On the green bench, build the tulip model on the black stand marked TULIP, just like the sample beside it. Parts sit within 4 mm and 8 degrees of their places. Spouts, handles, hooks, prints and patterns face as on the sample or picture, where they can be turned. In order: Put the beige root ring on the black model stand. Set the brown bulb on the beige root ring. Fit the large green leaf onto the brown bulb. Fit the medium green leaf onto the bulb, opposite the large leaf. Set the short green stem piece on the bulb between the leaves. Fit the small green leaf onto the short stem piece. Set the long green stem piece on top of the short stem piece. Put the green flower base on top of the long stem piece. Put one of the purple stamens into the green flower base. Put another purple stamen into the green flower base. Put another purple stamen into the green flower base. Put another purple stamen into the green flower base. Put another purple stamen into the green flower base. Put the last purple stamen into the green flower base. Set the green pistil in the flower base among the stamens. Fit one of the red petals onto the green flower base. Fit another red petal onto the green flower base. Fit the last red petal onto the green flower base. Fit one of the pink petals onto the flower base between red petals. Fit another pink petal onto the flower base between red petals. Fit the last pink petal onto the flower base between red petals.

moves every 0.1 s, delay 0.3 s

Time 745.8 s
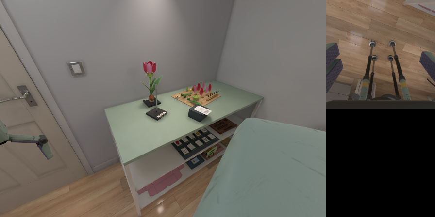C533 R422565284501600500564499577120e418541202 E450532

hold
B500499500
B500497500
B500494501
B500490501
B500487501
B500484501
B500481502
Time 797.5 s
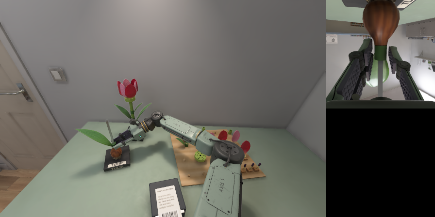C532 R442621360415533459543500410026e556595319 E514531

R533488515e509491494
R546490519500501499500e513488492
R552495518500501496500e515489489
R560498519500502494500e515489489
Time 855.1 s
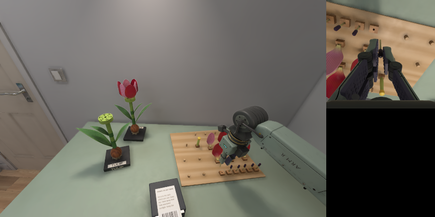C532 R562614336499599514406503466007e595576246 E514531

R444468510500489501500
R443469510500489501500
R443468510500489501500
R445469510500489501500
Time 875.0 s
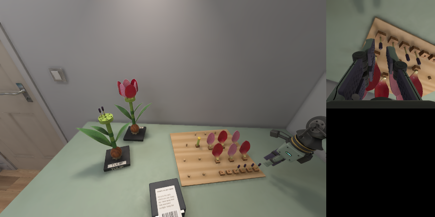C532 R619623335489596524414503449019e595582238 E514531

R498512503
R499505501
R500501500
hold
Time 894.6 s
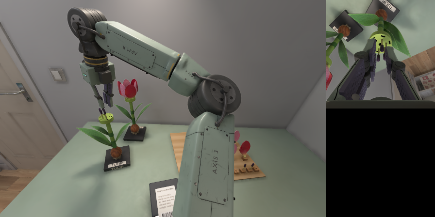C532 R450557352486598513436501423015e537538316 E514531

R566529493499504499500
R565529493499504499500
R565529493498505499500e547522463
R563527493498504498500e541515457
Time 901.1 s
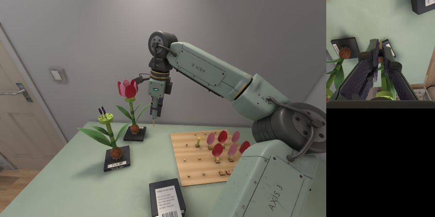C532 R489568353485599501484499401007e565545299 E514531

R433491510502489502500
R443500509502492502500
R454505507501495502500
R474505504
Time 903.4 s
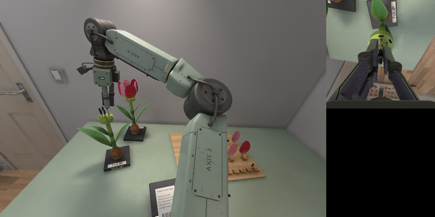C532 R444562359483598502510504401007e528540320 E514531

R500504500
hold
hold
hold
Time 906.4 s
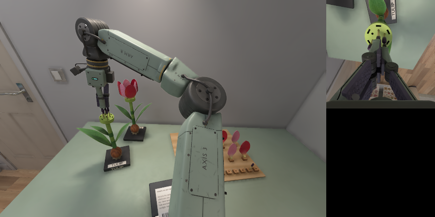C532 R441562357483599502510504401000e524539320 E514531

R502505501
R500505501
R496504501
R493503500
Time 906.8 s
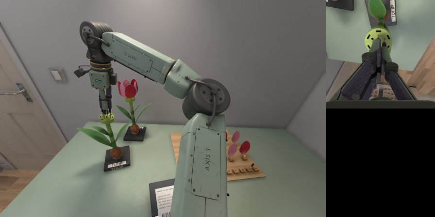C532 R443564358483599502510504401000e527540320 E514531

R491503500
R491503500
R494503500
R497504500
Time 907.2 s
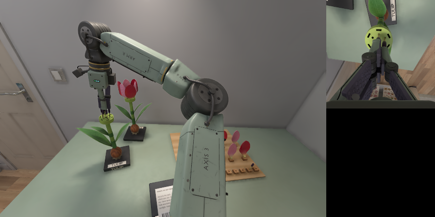C532 R440563357484599502510504401000e525540320 E514531

hold
hold
hold
R500487501
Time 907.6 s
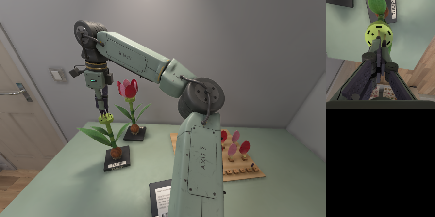C532 R439563357484599502510504401000e524539321 E514531

R504472501
R522479497500505500500
R543501494499510500519
R557517494499513500500
R562523493498515499500
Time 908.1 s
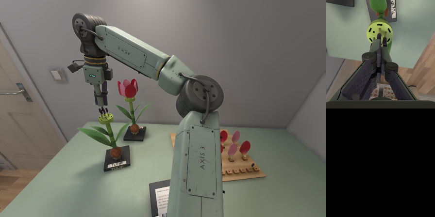C532 R440558357484599502510504401000e522537319 E514531

R563525492498515499500
R564526492498515499500
R564526492498515499500
R564526492499515499500
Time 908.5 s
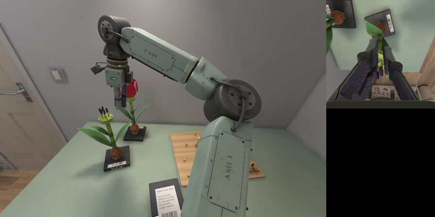C532 R461562355485599504492503400012e543539313 E514531

R563526492499515499500
R565526492499515499500
R563525492498515500500
R563525492498515500500
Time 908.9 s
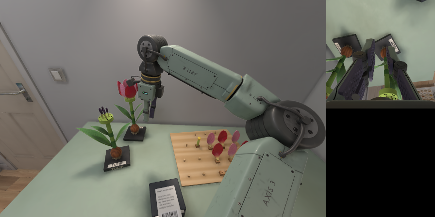C532 R488573351486599506470501405019e565546299 E514531

R565526492499515499500
R563526492499515499500
R563526492499515499500
R562525493500514500500e514510457
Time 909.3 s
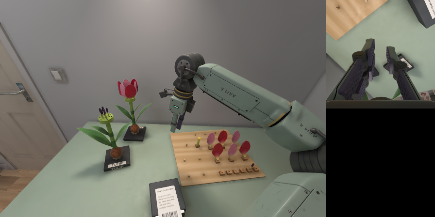C532 R520585347487599507447500415019e585557277 E514531

R564526493500515500500e509500455
R563525492500515499500e507504461
R563525492500515499500
R564526492500515500500
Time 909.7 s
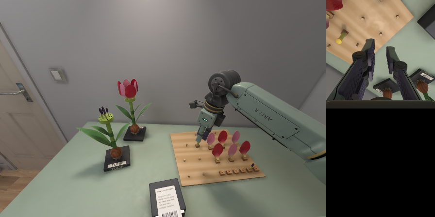C532 R544595344489599509431499427019e591563263 E514531

R564525492500515500500
R563525493500515500500
R564525493500515500500
R561524493500515500500
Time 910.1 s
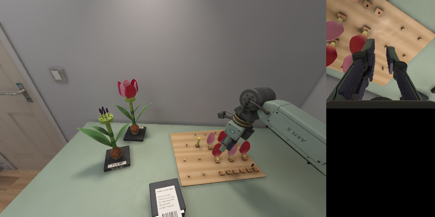C532 R574608341491599511416498446019e594569246 E514531

R553521494500513500500
R542517495500510499500
R523509498501506499500
R508503500
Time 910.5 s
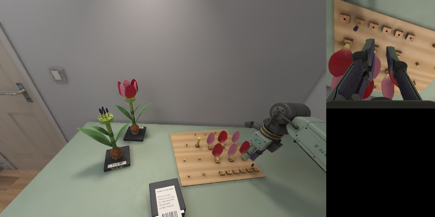C532 R598617338492599512407497464019e594574242 E514531

hold
hold
hold
hold
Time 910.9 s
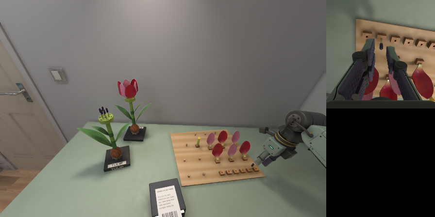C532 R610622336494599514404497473019e595576240 E514531

R497510503
R496521505500499500500
R496523505
R498516503
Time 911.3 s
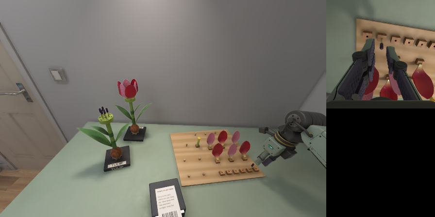C532 R609622336494599514404498473019e595576240 E514531

R499508501
R500503500
hold
R500500500500500500488
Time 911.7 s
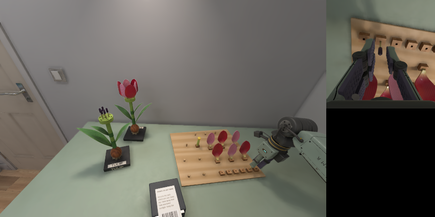C532 R608630338494599514404498472019e595580241 E514531

hold
hold
hold
hold
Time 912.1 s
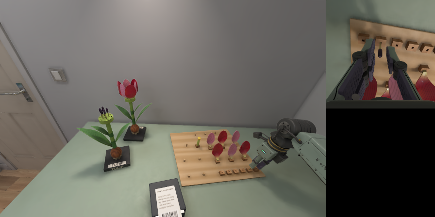C532 R608631338494599514404498472018e595580241 E514531

hold
R500500500500500500497
hold
hold
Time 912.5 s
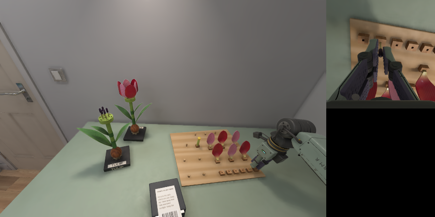C532 R608631338494599514404498472007e595580241 E514531

hold
hold
R500488500
R501478500
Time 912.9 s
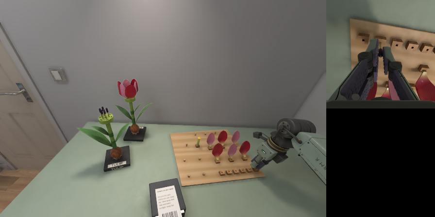C532 R608631338494599514404498472007e595580241 E514531

R501482500
R498491501
R486484506500499500500
R472471511500498500500
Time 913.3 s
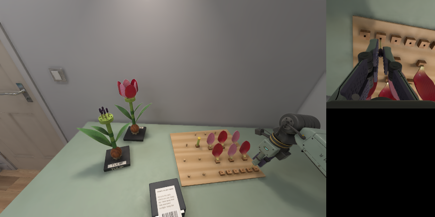C532 R608625338494599514404498472007e595577242 E514531

R457466516500497500500
R447469520500497500500
R441472523500496500500
R439473523500496500500
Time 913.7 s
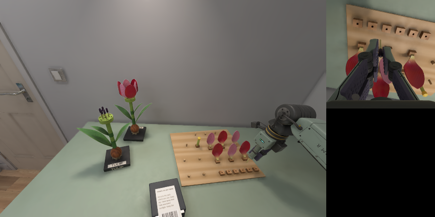C532 R600616341494599514404498471007e595574244 E514531

R440474522500496500500
R440474522500496501500
R439473523500496501500
R439474521500496500500
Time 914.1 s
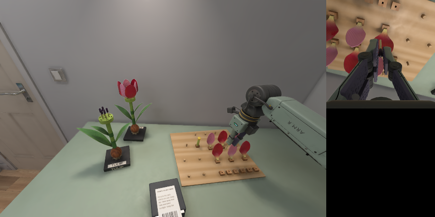C532 R575604351494599514406499465007e593565254 E514531

R439474517500496500500
R437473514500496501500
R435473510500496501500
R437474506501496500500
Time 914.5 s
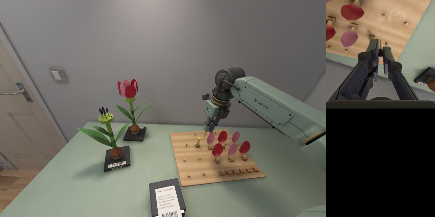C532 R549593360493599513408499460007e587556269 E514531

R437473501501496500500e476488531
R437474498500496501500e476497535
R436474496500496501500e472492533
R435474495500496500500e467485530
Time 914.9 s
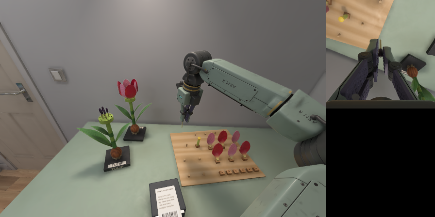C532 R521581364493599513411499454007e577547283 E514531

R434473494501496500500e463490533
R435474494501495501500e459491532
R436478496500496501500e456491530
R433479496500496500500e449494532
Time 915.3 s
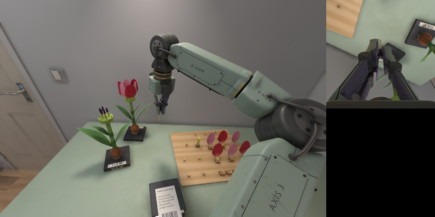C532 R493569362492599512414499449007e565542297 E514531

R431486498500496500500e446494528
R434494500e447493520
R441500502501498501500
R453505504
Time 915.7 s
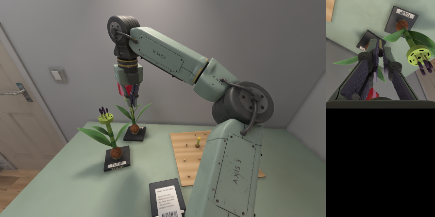C532 R465560360491599512417499444007e545539311 E514531

R474505504
hold
hold
hold
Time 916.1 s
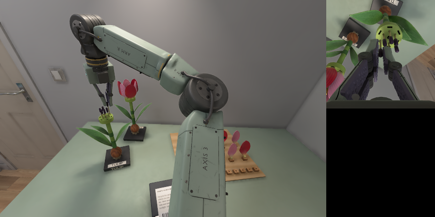C532 R442560360490599512419499442007e524536319 E514531

hold
hold
R500502499e500504503
R500504499e500508505
R500504500
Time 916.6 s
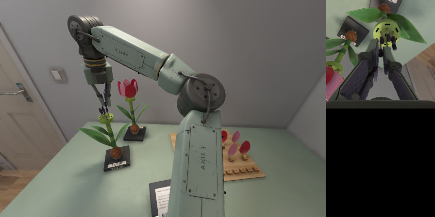C532 R441560361490599512419499442007e523536319 E514531

R500502500
R500501499e499503503
R500503499e499507505
R499505500
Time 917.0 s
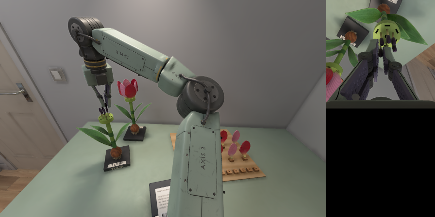C532 R441561360490599512419499442007e523538320 E514531

R500506500
hold
hold
hold
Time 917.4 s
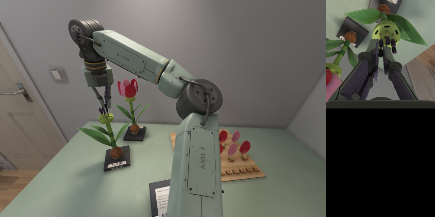C532 R441563360490599512419499442007e523540321 E514531

R500501500500499500508
hold
hold
hold
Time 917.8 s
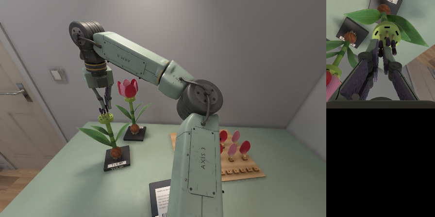C532 R441563360490599512419499442007e524541322 E514531

hold
hold
R499493500
R499488501
R499490501
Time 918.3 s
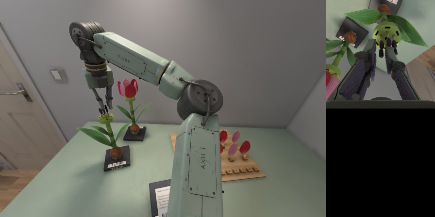C532 R441564360490599512419499441015e524541322 E514531

R499495502500500500485
R496499504
R493500506
R492500507501500500500
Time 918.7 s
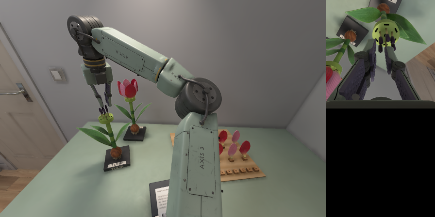C532 R441560360490599512419499441015e522539321 E514531

R493500506
R496501504501501501500
R498503502
R500504500
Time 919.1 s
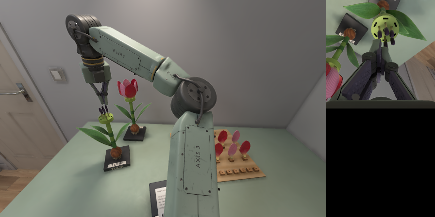C532 R439560363490599512419499441000e519539321 E514531

R500505500
R501504503
R502504505
R502505507
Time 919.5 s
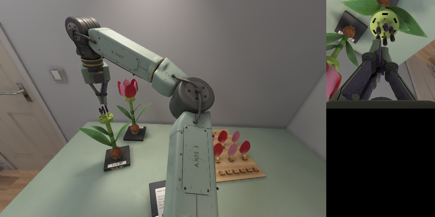C532 R437561364489599513419499442000e518540322 E514531

R502506508
R501506506
R501505504
R500505502
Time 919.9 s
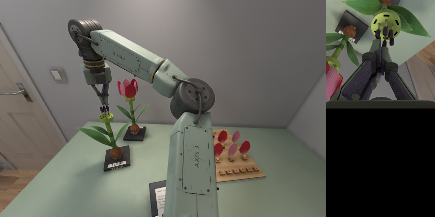C532 R438562365489599513419499442000e519540322 E514531

R499505500
R498504497
R497503494
R496503492
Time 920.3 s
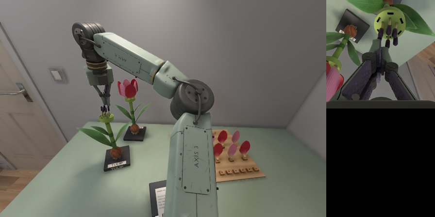C532 R439563367489598513419499442000e519541323 E514531

R496503492
hold
hold
R499504500
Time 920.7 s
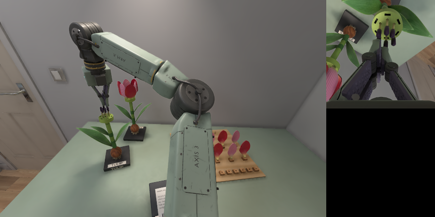C532 R438563365489598513419499442000e519541323 E514531

hold
hold
hold
R500486500
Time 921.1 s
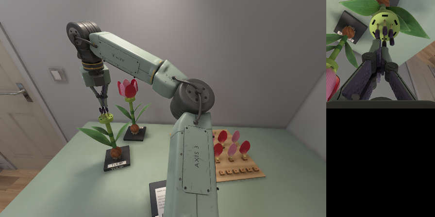C532 R437563364489598513419499442000e519541323 E514531

R504472501500498499500
R523483502500494497500
R545510504500490495530
R558529507500487494500
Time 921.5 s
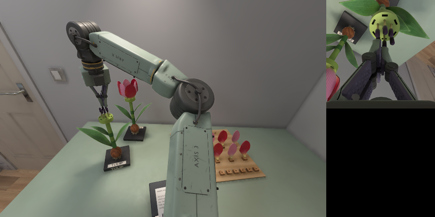C532 R437561364489599513419499442000e518540322 E514531

R561534507500486493500e549523498
R561534506499486492500
R562535506499485492500
R563536507498485492500e543517485
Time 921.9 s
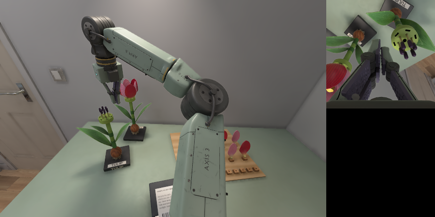C532 R453562366494599512427504431004e529541320 E514531

R562536507498486492500e540509479
R561535506498486492500e537510479
R561535506498485492500e535513479
R561535507497486493500e531506476
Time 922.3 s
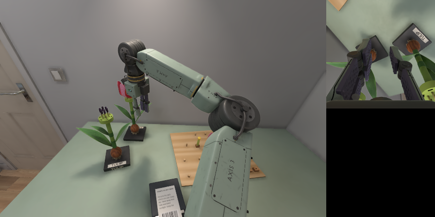C532 R483579369503599511447511416030e553551314 E514531

R562536507497486493500e529506475
R560534506497486493500e526513479
R560534506497486493500
R561535507497485493500
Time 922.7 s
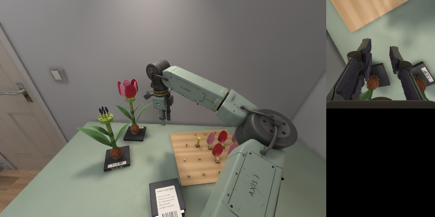C532 R506593371511599509465513407030e564555306 E514531

R560534506497486493500
R553530505497488493500
R541523504497490495500
R523513503498494497500
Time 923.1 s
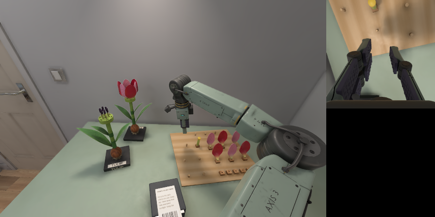C532 R532608374518598508486511402030e574561298 E514531

hold
hold
R499499500
R500501501
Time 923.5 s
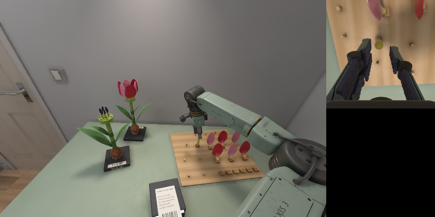C532 R550618376524597507501507400030e579566293 E514531

R502510502501500500500
R503520503
R503520502501500500500
R503515501
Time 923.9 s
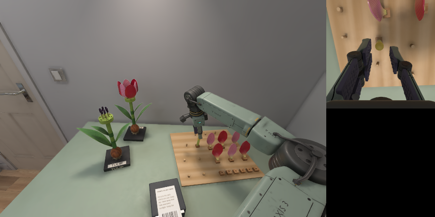C532 R550618376525597507501507400030e579566293 E514531

R502507500
R501502500
hold
R500500500500500500479
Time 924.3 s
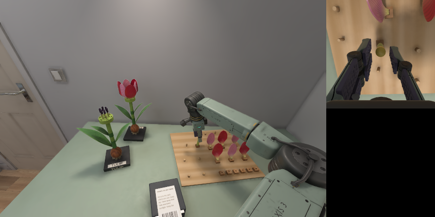C532 R551626377525597508501508400030e580570293 E514531

hold
hold
hold
hold
hold
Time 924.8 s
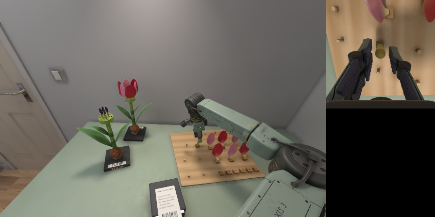C532 R551627377524597508502508400021e580570293 E514531

hold
hold
R500500500500500500504
hold
